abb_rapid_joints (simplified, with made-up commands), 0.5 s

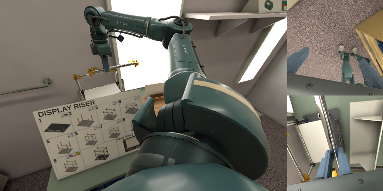R joints 134 67 -125 85 -76 97 138, 453 -458 334, 4 -1 -100, -82 57 -3, 13. L joints 119 68 -107 107 -77 97 -142, 415 339 300, 0 0 -100, 0 -100 0, 110. Torso joints 482. Base. Head -64 38. Camera 67 -78 572, 34 -70 -62, -90 -44 0
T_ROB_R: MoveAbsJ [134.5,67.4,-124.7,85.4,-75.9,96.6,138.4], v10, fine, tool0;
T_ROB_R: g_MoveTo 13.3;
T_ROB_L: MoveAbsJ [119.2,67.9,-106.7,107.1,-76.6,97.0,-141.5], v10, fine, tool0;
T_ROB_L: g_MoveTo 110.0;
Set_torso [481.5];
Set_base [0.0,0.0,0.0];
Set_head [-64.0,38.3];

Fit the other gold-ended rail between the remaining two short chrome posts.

T_ROB_R: MoveAbsJ [126.8,62.9,-125.2,72.9,-66.5,101.5,131.5], v100, fine, tool0;
T_ROB_R: g_MoveTo 0.0;
T_ROB_L: MoveAbsJ [119.2,67.8,-106.7,107.0,-76.6,96.9,-141.6], v10, fine, tool0;
Set_base [0.1,0.0,0.0];
